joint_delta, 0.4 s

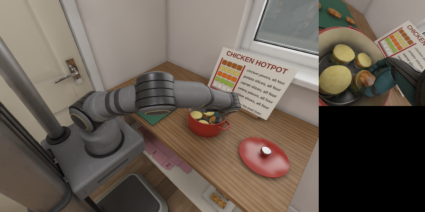R joints 72 56 48 89 -5 34 -69, 508 -221 62, 0 0 -100, 88 47 0, 48, tips 13 9 105, 18 69 106, 4 70 106. Torso joints 572. Base. Camera -33 -431 625, 49 56 -67, 72 -69 -4

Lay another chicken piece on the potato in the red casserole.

R533400554549531550521499t500501500i500500500m500500500 B500500500
